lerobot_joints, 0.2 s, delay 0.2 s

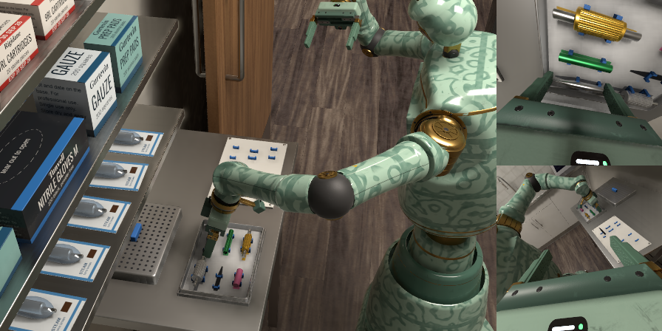R joints 67 34 -16 123 -108 106 -28, 407 -93 324, 4 88 -48, 96 -16 -21, 110. L joints 114 59 -125 93 -113 65 -153, 562 396 12, 26 4 -97, -15 99 0, 94. Torso joints 269. Camera 116 1461 1189, 24 -73 -63, -95 -32 0
{"right_j1.pos": 67.2, "right_j2.pos": 34.0, "right_j3.pos": -16.2, "right_j4.pos": 123.1, "right_j5.pos": -108.2, "right_j6.pos": 106.2, "right_j7.pos": -28.3, "right_grip.pos": 100, "left_j1.pos": 113.8, "left_j2.pos": 59.3, "left_j3.pos": -124.7, "left_j4.pos": 93.1, "left_j5.pos": -113.1, "left_j6.pos": 64.8, "left_j7.pos": -152.9, "left_grip.pos": 86, "t1.pos": 269.2}

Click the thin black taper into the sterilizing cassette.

{"right_j1.pos": 67.2, "right_j2.pos": 34.0, "right_j3.pos": -16.2, "right_j4.pos": 123.1, "right_j5.pos": -108.2, "right_j6.pos": 106.2, "right_j7.pos": -28.3, "right_grip.pos": 100, "left_j1.pos": 118.8, "left_j2.pos": 57.6, "left_j3.pos": -123.7, "left_j4.pos": 100.7, "left_j5.pos": -115.2, "left_j6.pos": 72.2, "left_j7.pos": -147.5, "left_grip.pos": 83, "t1.pos": 269.2}
